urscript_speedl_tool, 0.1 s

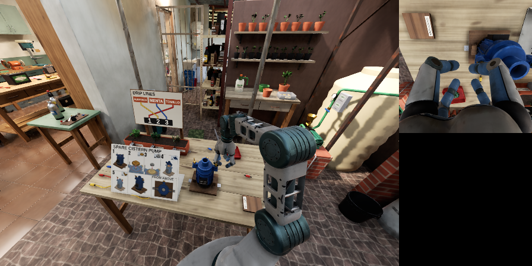R 135 575 526, 0 100 0, -56 0 83, 46, tips 0 -32 158, 23 0 154, 0 33 158, -32 0 158. Base. Camera 781, 0 58 81, 100 0 0

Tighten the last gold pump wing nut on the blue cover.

speedl(in_tool([0.051, 0.001, -0.003, 0.00, 0.00, 0.00]), a=5)
rq_move(182)
set_thumb([0.000, 0.000, 0.000])
set_index([0.019, 0.000, 0.006])
set_middle([0.000, 0.000, 0.000])
set_ring([0.000, 0.000, 0.000])
set_base([0.000, 0.000, 0.00])
